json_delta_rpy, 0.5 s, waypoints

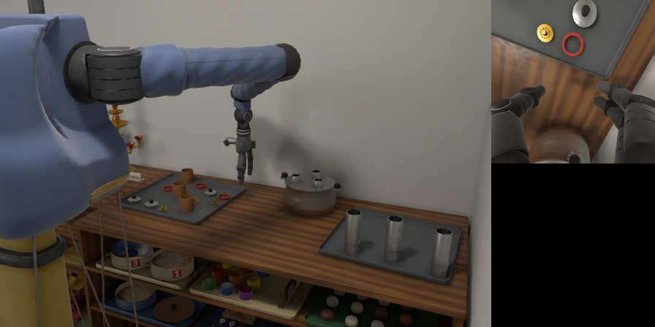R 867 -180 116, 0 0 -100, 96 28 0, 90, tips 0 -62 177, 15 51 178, -15 50 178. Base. Camera -837 -1066 823, 84 43 -32, 46 -89 -1

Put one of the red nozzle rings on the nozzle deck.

{"arm": {"position": {"x": -30.1, "y": 81.3, "z": -66.5}, "rotation": {"roll": 0.0, "pitch": 0.2, "yaw": 4.5}, "grip": 0.44, "thumb": {"thumb_x": 0.0, "thumb_y": 19.8, "thumb_z": -1.0}, "index": {"index_x": 0.0, "index_y": -13.8, "index_z": -1.0}, "middle": {"middle_x": 0.0, "middle_y": -12.7, "middle_z": -1.0}}}
